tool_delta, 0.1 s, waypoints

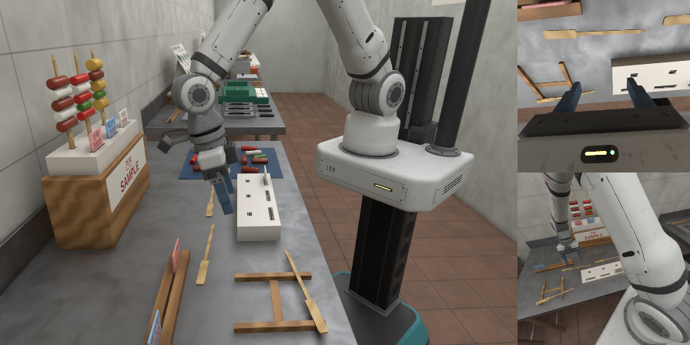R -60 329 633, 26 96 2, -6 -1 100, 76. Base. Camera 451, 1 39 92, 100 -1 0

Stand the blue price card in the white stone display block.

R539403499501501499500 B501500499
